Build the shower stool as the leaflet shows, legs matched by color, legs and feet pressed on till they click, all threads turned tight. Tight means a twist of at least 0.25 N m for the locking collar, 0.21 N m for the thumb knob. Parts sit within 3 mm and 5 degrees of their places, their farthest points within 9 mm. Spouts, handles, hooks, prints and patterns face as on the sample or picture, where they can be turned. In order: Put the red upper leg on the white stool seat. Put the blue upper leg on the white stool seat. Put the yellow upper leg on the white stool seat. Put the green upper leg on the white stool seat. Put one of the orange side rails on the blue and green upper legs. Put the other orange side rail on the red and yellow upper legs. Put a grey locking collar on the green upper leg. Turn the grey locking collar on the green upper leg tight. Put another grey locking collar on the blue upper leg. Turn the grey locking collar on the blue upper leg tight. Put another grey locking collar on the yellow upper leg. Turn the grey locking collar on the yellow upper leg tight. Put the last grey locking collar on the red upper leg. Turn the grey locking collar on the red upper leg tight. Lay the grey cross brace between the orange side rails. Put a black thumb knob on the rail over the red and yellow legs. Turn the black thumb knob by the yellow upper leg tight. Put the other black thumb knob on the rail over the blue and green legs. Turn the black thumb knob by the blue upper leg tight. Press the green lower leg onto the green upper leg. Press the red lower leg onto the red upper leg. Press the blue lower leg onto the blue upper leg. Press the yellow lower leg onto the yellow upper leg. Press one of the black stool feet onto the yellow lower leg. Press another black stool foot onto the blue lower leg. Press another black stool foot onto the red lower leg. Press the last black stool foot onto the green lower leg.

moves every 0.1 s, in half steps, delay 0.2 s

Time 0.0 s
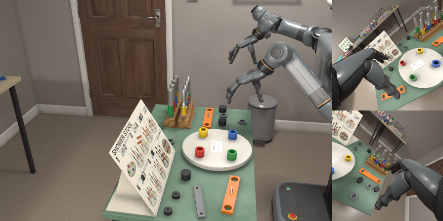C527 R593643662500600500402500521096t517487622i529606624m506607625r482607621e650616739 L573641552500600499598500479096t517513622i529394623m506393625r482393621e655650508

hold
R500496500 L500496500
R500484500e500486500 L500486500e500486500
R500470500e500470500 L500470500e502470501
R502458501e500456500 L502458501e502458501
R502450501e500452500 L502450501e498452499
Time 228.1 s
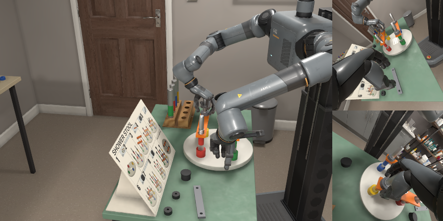C527 R541684611500600499594499466044t517516623i526577625m506577624r487540566e563624690 L544667489499600500514500401049t517486623i527421625m506421625r487460567e619576479

R502500501500516500500t501517497i499492499m500493499r500501498
R501502502500524500500t503531490i499486496m500486495r500500497
R502502501500544500500t504535487i499482495m500483494r500500497
R502502499500564500500r500500497
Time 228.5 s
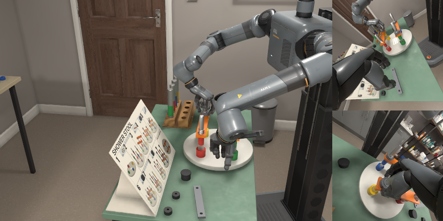C527 R541684611500600499592499460033t517523623i526572624m506573624r487540566e564624692 L544667489499600500514500401049t517486623i527421625m506421625r487460567e619576479

R502504499500582500500t505535486i499482495m500483494r500500497
R502504499500594500500t506538483i498481494m500481492r500500497
R502504499500600500500t506537484m500482493r500500497
R501504498498602499500t505534486i499482495
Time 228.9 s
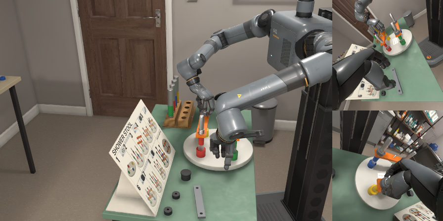C527 R542685611500600499565500424029t516526623i526571624m506572624r487540562e571625701 L544667489499600500514500401049t517486623i527421625m506421625r487460567e618576479

R501502496498602499500t505532487i499483495m500484494r500501498
R501502496500602500500t505531488i499484496r500501498
R501504496500602500500t504529489i499485496m500485495
R499502496498598499500i499486496m500486495r500501499
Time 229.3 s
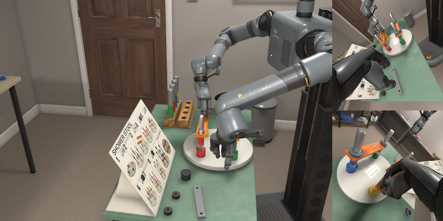C527 R542685611500600500495500400029t516526623i526570624m506572624r487541559e584625712 L544667489499600500514500401049t517486623i527421625m506421625r487460567e618576479

R499502496499576502500t504528490
R499502498499550502500r500501499
R497502497500536500500t505527491i499487497
R497504497502534501500
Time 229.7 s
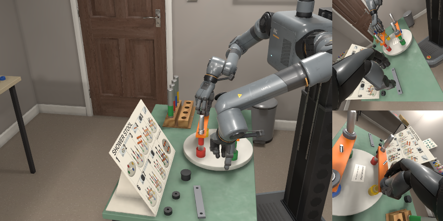C527 R543685610500600499434499425029t516525623i526570624m506572624r487542557e597639710 L544667489499600500514500401049t517486623i527421625m506421625r487460567e618576479

R498504499502534501500
R498504499500534500500i499488497m500488496
R498504499500534500500
R498504499502534501500t507526491
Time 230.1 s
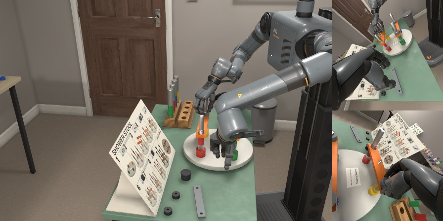C527 R543685610500600498416499445029t515525623i526570624m506572624r486543556e602646705 L544667489499600500514500401049t517486623i527421625m506421625r487460567e619576479

R496504499502536501500i499489497
R496504501502534501500
R498504501502526501500t510526492m500487496
R497504503502518499500t511527491
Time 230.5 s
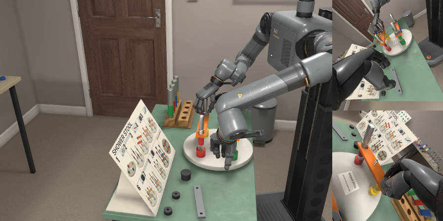C527 R542685609500600498405499468029t512525622i526569624m506572624r486543556e605653699 L544667489499600500514500401049t517486623i527421625m506421625r487460567e619576479

R496502505501516498500
R496502505500516500500
R496504505502514501500t513527491i499491498
R499500502500496500500
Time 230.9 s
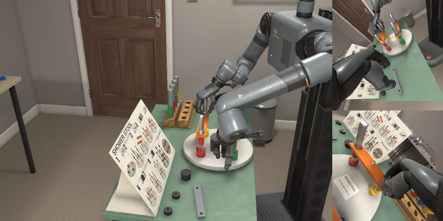C527 R542685609500600498402500481029t512525622i525568624m506573624r486543556e605656695 L544667489499600500514500401049t517486623i527421625m506421625r487460567e619576479

hold
hold
hold
hold
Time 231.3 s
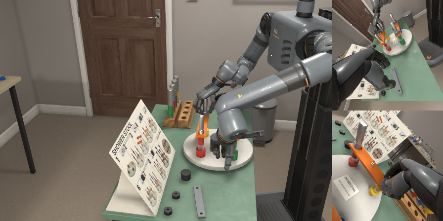C527 R542685609500600498402499480029t514525623i525568624m506572624r486543556e606656695 L544667489499600500514500401049t517486623i527421625m506421625r487460567e619576479

Rt507517496i499495499m500491498
R499498502t501503500i500499500m500498500
Rt500499500i500501500m500501500
R499498502t500499500i500501500m500501500
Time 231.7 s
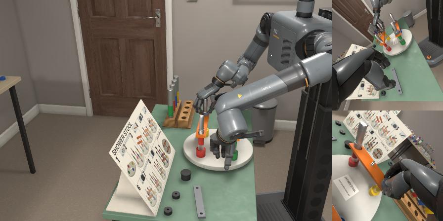C527 R542685609500600498402499480029t515525623i525568624m506573624r486543556e606656695 L544667489499600500514500401049t517486623i527421625m506421625r487460567e618576479

R499496502t500499500i500502500m500502500
R500494500t500498500i500503500m500502500
R500478500t501491500i501508500m500507500r500499503
R500458500t502488500i501512500m500510500r500498506
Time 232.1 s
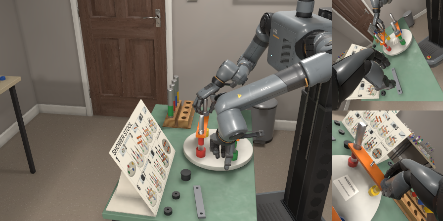C527 R542684609500600498402499481034t514522623i526570624m506575624r486543556e606656695 L544667489499600500514500401049t517486623i527421625m506421625r487460567e618576479

R501432498t502491500i501509500m500507500r500498507 L501500498
R498412499m500502500r500499506e462498482
R494404498m500499500r500500504e449496474
R482406499r500500503e443492468
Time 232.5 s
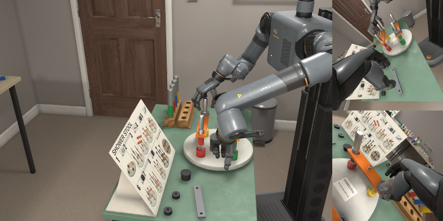C527 R542675609500600498402499481054t516512623i527581624m506584624r487540562e603656693 L544667489499600500514500401049t517486623i527421625m506421625r487460567e618576479

R450428499501498498500
R419452498501496498500
R403470497500496500500
R398478498502494501500
